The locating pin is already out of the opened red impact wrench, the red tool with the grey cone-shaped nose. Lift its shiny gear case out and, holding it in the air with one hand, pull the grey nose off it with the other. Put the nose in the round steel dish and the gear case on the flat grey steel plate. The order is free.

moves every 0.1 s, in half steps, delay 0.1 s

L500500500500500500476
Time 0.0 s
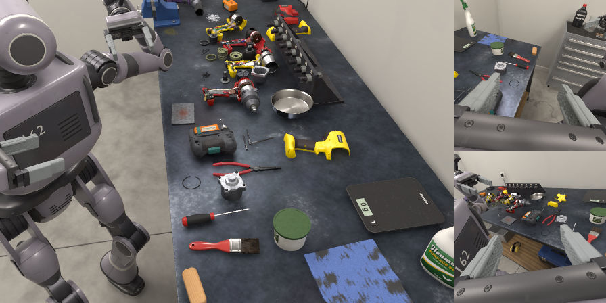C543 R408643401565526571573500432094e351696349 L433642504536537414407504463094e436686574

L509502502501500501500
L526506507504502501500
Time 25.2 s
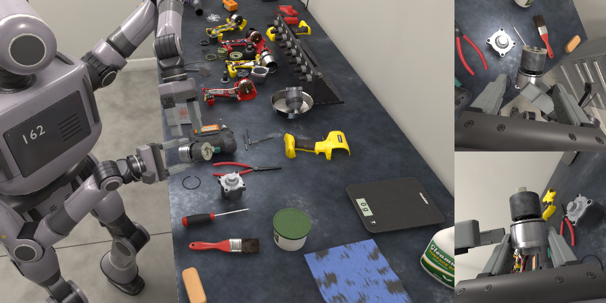C543 R475683446588507547521583449054e371721400 L474669449521583448448465422075e454620549

L513532479503502505500
L510532480503502503500
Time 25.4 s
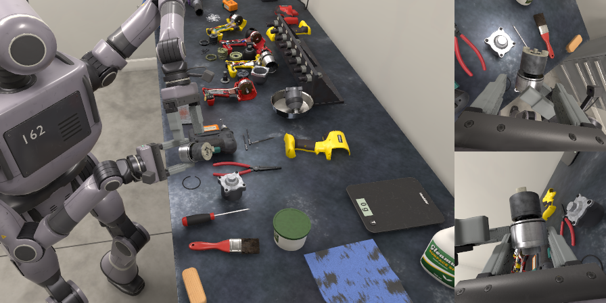C543 R475683446588507547521583449054e371721400 L476672447519584449448465422075e455620546

L508530483501502501500
L506526484
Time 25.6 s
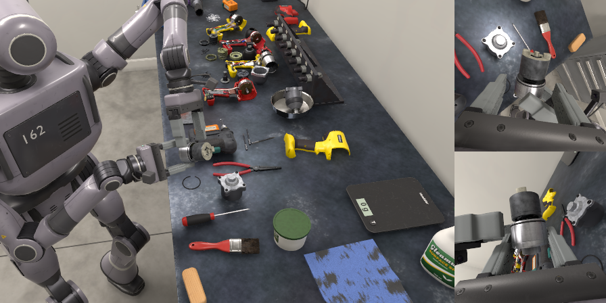C543 R475683446588507547521583449054e371721400 L477675445518585450448465422075e457620543

L505524486
L504520487
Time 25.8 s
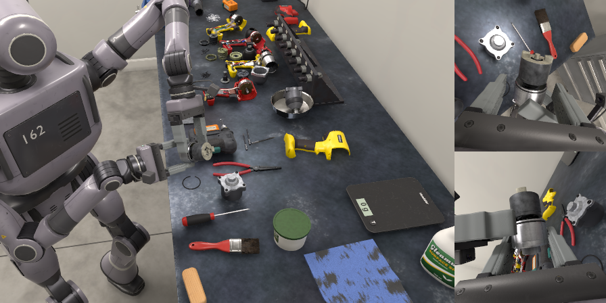C543 R475683446588507547521583449054e371721400 L478678443517585450448465422075e458620541

L502516491
hold
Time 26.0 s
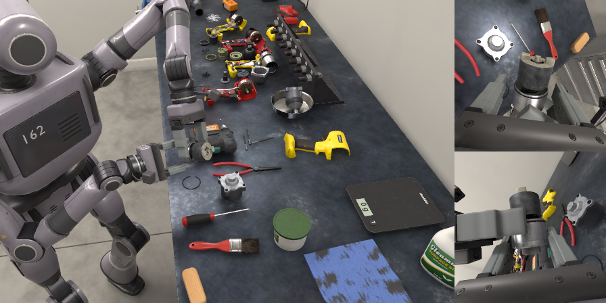C543 R475683446588507547521583449054e371721400 L478681442517585450448465422075e459619539

hold
hold
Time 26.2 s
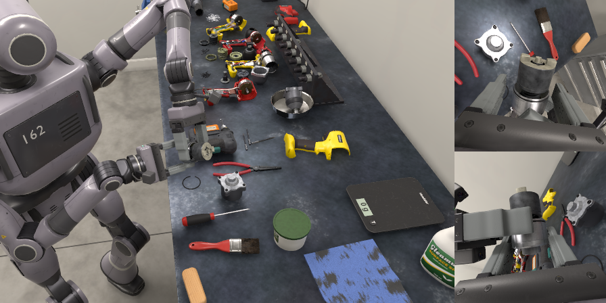C543 R475683446588507547521583449054e371721400 L478682441517585450448465422075e459620538

L499500499500500500465
hold
hold
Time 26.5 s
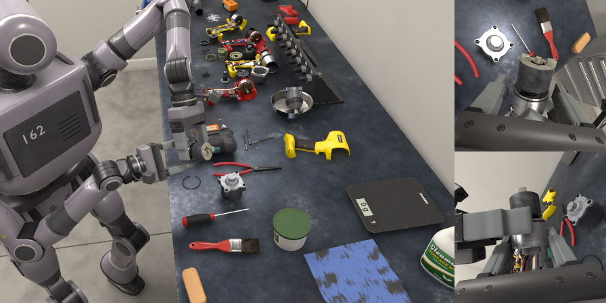C543 R475683446588507547521583449054e371721400 L478682441517585450448465422075e459619538

hold
hold
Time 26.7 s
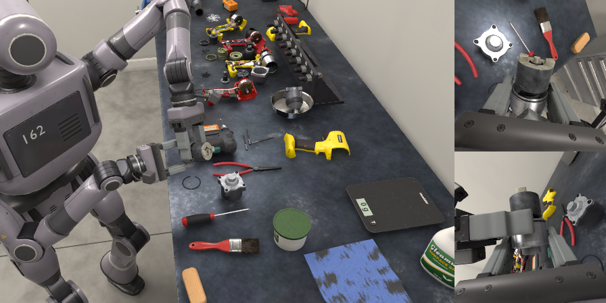C543 R475683446588507547521583449054e371721400 L478682441517585450448465422055e459619538

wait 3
R499496499501500499519
hold
hold
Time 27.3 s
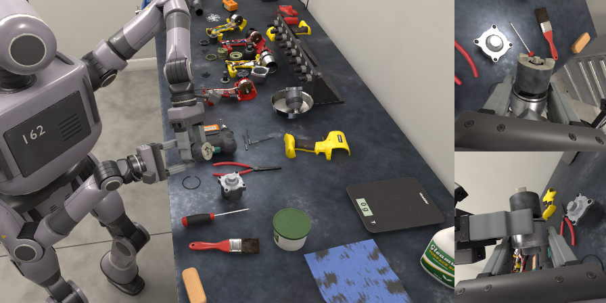C543 R475683446588507548521583449054e371721400 L478682441517585450448465422055e459619538

L500500503500500500500
L500494500
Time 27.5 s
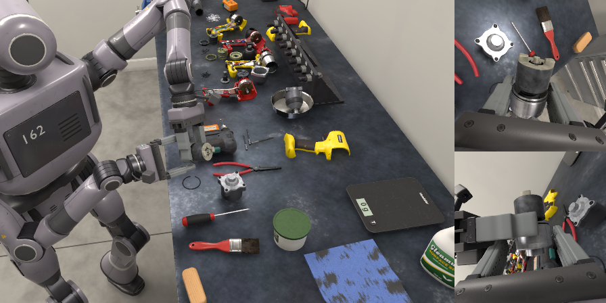C543 R475682446588506547522583449073e371721400 L478683441517585451448465422055e459619538

hold
R494504497
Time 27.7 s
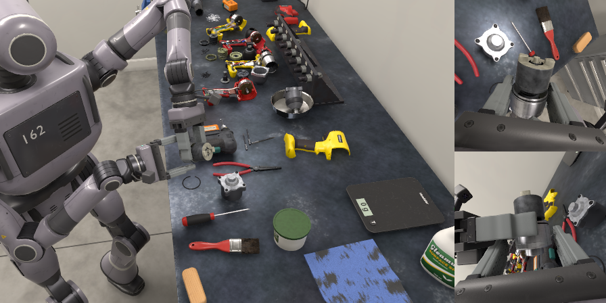C543 R475682446588506547521583449073e371721400 L478682441517585451448465422055e459620538

R481502491
R464496484 L500496503
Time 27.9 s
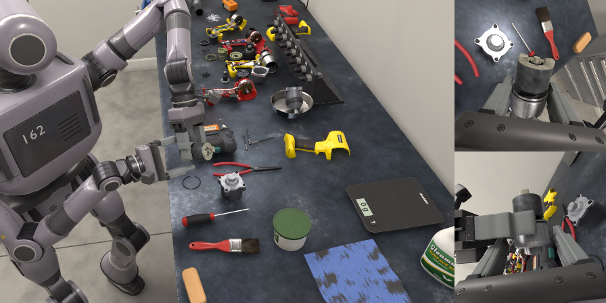C543 R474682445588506547521583449073e370721400 L478682441517585451448465422055e459620538

R446490473 L505496510500502500500
R437484468499500501500 L505500531506508500500e502522531
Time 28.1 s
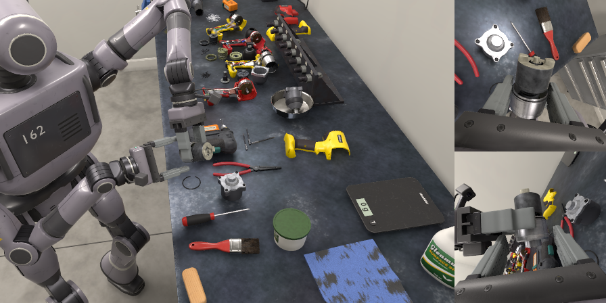C543 R469682443588506547521583449073e368723399 L479682442517585451448465422055e459620538

R434478468 L500506559510516498500
R436472470 L491512586514522499500
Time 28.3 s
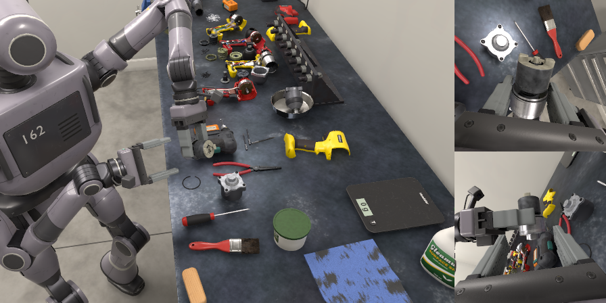C543 R463680439588507547521583449073e364724397 L479683446515587452445467423055e459622541

R436468470 L479512602518528498500
R445472472 L472514609521530497500
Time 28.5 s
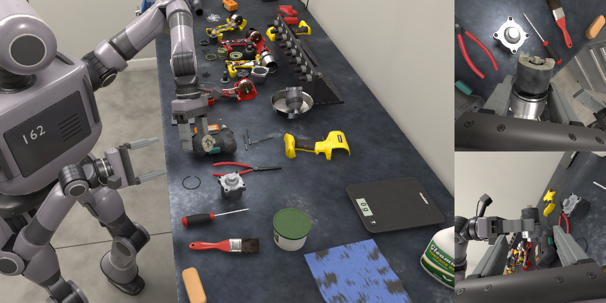C543 R456677436588507547521583449073e361726394 L478684455511589456438472427055e458626548

R459480480 L472514612521532497500
R475488489 L475516612521532497500
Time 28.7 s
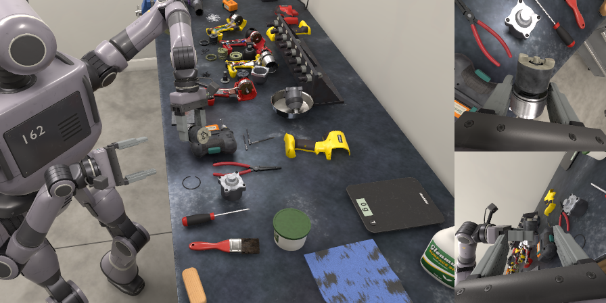C543 R450674433588507547521583449073e359726391 L475686467508592462430478432055e455632556

L475516612523532499500
L472514612523532499500
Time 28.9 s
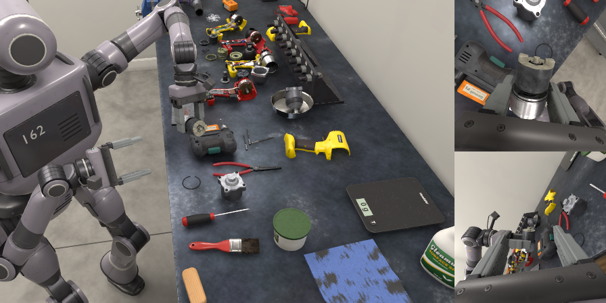C543 R448673432588507547521583449073e358726390 L472688479504595468422483440055e452640564

R500500500 L474514613523532499500
R500500500499500499500 L474514613523532499500e472626526
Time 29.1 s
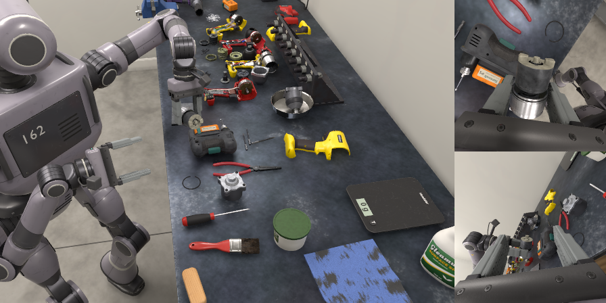C543 R448673432588507547521583449073e358726390 L469690490501597475415488448055e449651570

L475514612524532497500e467614516
L479514599521528497500e460576518
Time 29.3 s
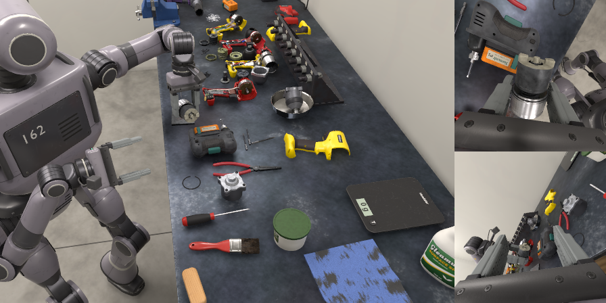C543 R448673432588507547521583448073e358726390 L466692502499598482410492457055e446665573

L483510576515522498500e456528525
L488506559513516501500e456490531
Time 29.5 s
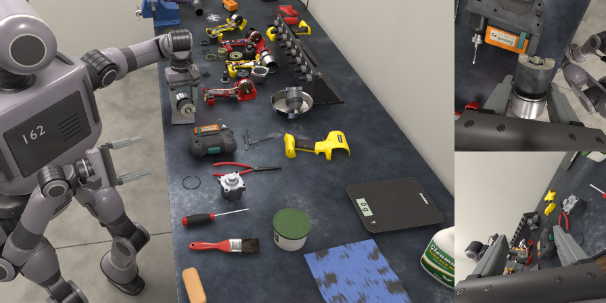C543 R448673432588507547521583448073e358726390 L464694512499599489406495466055e442675574

L489504552511514499500e456478528
L489506554511516499500e452478527
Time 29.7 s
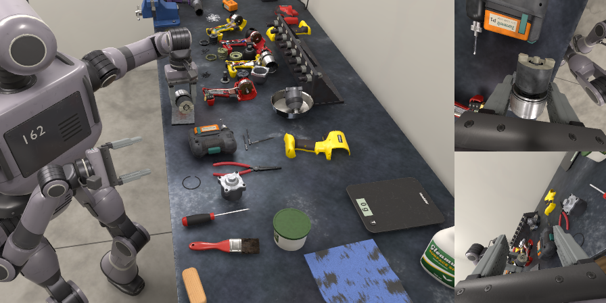C543 R448673432588507547521583448073e358726390 L463694518498600493404496471055e437675577

L484514569514520499500e438488530
L483526579515522498500e421496531
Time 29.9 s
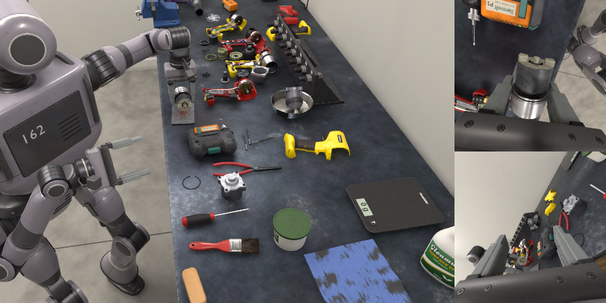C543 R448673432588507547521583448073e358726390 L462696524498600497403497477055e432673580

L485538570514520496500e429514520
L490548547510514498500e448530507
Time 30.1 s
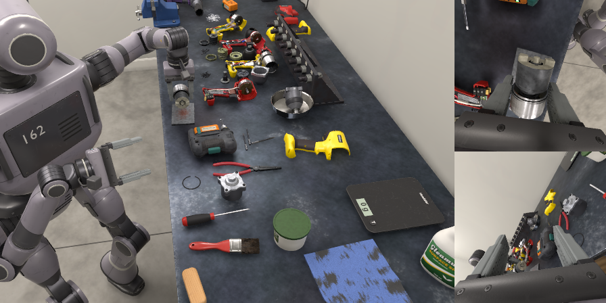C543 R448673432588507547521583448073e358726390 L460699532499600503401499485055e423673584

L496554523e466538499
L499550507e476530497
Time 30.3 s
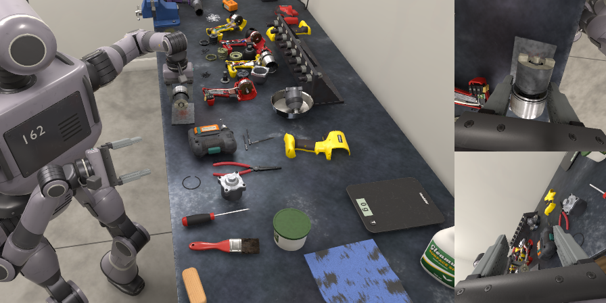C543 R448673432588507547521583448073e358726390 L459705537499600506401500489055e417676585

L500540500e484520497
L499530499e491506498
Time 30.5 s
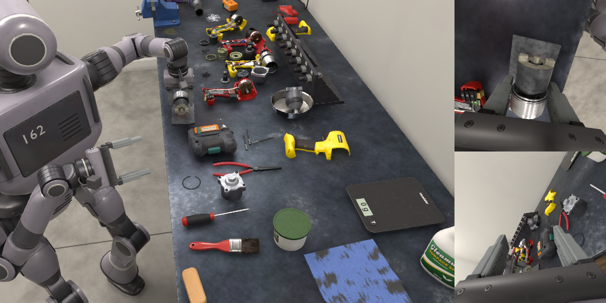C543 R448673432588507547521583448073e358726390 L459711537499600506401500489055e414679585

L500518497e494504500
L499510499e499500499
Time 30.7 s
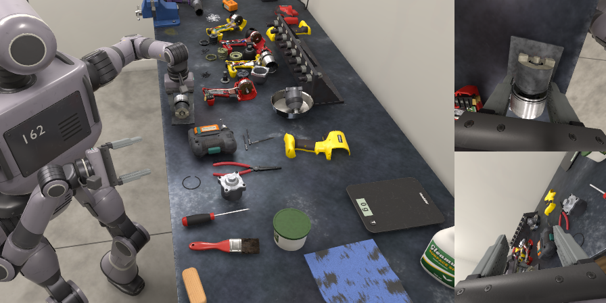C543 R448673432588507547521583448073e358726390 L459714537499600506401500489055e413680585

L499506499500502500500
hold
